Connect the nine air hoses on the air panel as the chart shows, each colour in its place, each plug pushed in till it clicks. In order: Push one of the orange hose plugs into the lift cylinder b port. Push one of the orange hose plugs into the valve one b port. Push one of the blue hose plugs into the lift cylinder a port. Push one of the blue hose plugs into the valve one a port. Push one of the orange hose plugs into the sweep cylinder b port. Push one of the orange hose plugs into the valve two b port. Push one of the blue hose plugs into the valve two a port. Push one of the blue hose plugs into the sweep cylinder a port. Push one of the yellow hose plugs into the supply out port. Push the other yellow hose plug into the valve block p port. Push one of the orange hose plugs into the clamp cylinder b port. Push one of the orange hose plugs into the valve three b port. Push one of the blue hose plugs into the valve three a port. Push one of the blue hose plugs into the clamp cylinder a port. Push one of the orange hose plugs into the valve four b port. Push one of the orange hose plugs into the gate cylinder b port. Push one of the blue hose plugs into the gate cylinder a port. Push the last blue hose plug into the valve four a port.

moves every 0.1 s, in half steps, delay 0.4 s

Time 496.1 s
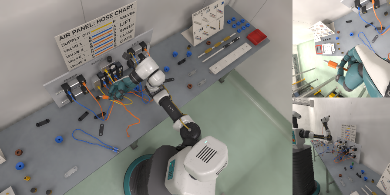C564 R485710339454517413454579540000t518536606i519551608m507545563r490543556l478542551e548758385

R526634504483488463500
R533634506478490461500
R538632505477494463500
R543630509476498464500
R547630513477500466500
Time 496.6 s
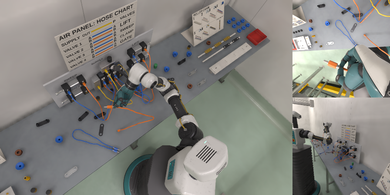C564 R490747342469523407483594528000t518536606i519551608m507545563r490543556l478542551e570764390

R552628520480504466500
R555622529487508464500
R561614542495510461500
R565600556505508459500
R562580578516508455500
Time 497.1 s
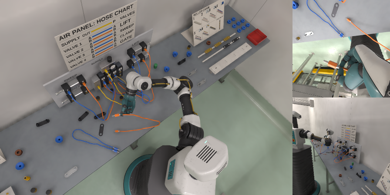C564 R501778345476511403511599508000t518536606i519551608m507545563r490543556l478542551e590757393

R554558595528510455500
R538536613538514459500
R521524622545518463500
R503520627548526471500
R489522625549532479500
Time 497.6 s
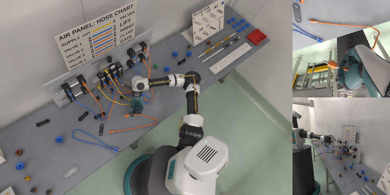C564 R515802361474524407544589510000t518536606i519551608m507545563r490543556l478542551e596747394

R477528623549538491500
R469538618548540498500
R466550615545540504500
R464560608544538508500
R466570602546534512500
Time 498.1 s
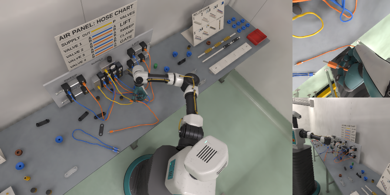C564 R516809389467558426565571527000t518536606i519551608m507545563r490543556l478542551e593758393

R471578598549530512500
R475584593552524512500
R476588586553520510500
R476586573553510507500
R476580559550502502500
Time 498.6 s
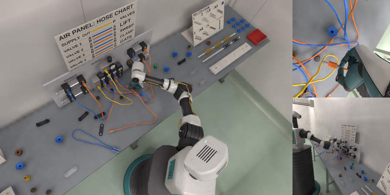C564 R508826420445577468571564531000t518536606i519551608m507545563r490543556l478542551e587778386

R472562545540496498500
R469548534530494497500
R475524518
hold
Rt501512494i503488491
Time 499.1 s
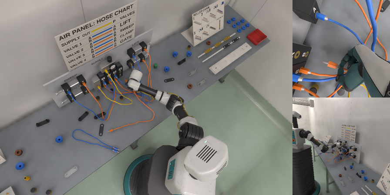C564 R503847439441581501570551549000t518536606i519551608m507545563r490543556l478542551e576795373

Rt500507497i502491495
Rt500506498i501493496
R497496497
Ri502492495
hold
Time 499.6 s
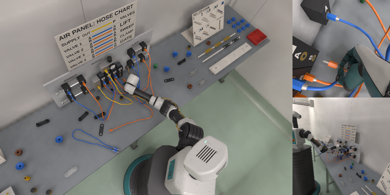C564 R500850442441581505570547554000t518536606i519551608m507545563r490543556l478542551e571797370

hold
hold
R493502505
R488506510
R484508515
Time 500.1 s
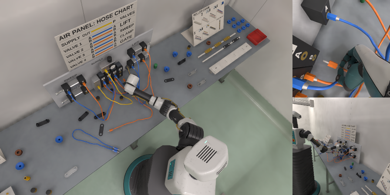C564 R500850442441581505570547554000t518536606i519552609m507545563r490543556l478542551e571797370

R484508515
R485506513
R488502510503500500500
R489498509
R493496507
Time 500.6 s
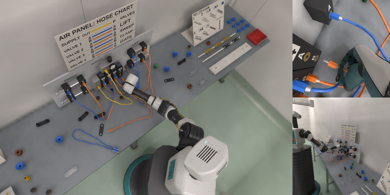C564 R497852444441581505570547554000t518536606i519551609m507545563r490543556l478542551e564796369

R493494507
R496496504
R497496503
R499494501500500500500t500507496
Rt500509496i502490494
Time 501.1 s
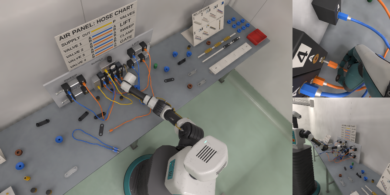C564 R494853447441581506570547554000t518536606i519551609m507545563r490543556l478542551e558794368

Rt501510495i503489492
Rt501511494i503488491
R500492500t501513493i503486490
R500486500t501514493i503486490
R501480501
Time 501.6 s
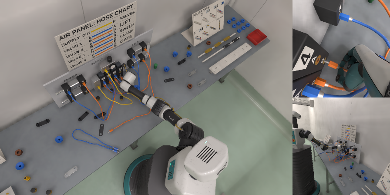C564 R494853448441581506570547554000t518536606i519551609m507545563r490543556l478542551e557794368

R500478503
R499480504
R496486504
R493490507
R492492509
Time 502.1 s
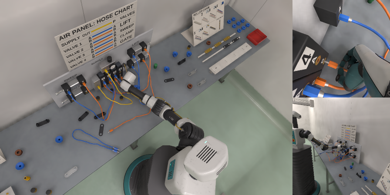C564 R494851448441581506570547554000t518536606i519551609m507545563r490543556l478542551e558794369

R492492509
R491492510
R489494512
R489494512
R492494509
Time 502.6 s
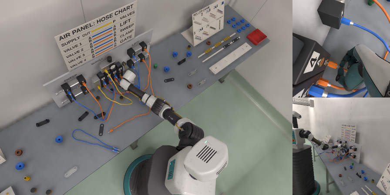C564 R493851449442581506570547554000t518536606i519552609m507545563r490543556l478542551e555792369

hold
R493492505
R496494502
R500494497
R501494496
